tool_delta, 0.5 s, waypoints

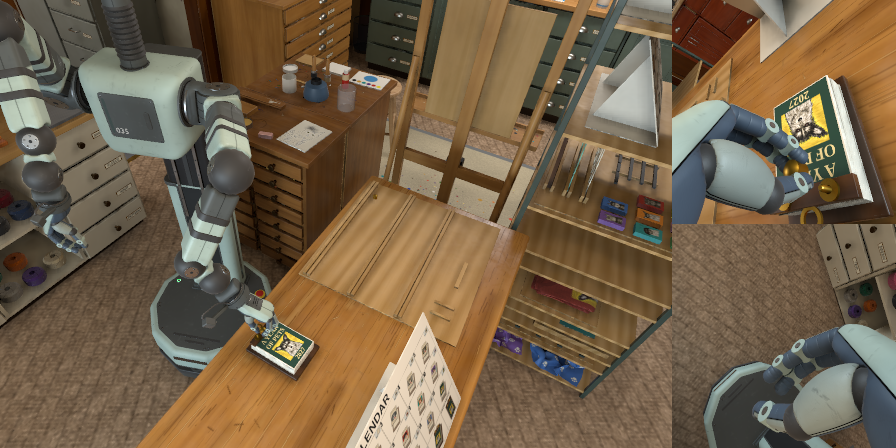R -577 785 689, 51 86 -9, -85 51 14, 14, tips 12 25 105, 20 52 105, 6 52 105, -8 34 55. L -146 962 580, 0 100 -1, -100 0 9, 7, tips 13 -29 104, 21 -46 105, 5 -50 105, -8 -36 47. Base. Camera 1048, 3 71 71, 100 -4 0

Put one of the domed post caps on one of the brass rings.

R500500500500500500501m500500500r500500500 L501510506500500500493t501489496i498504498m500506497r500500500
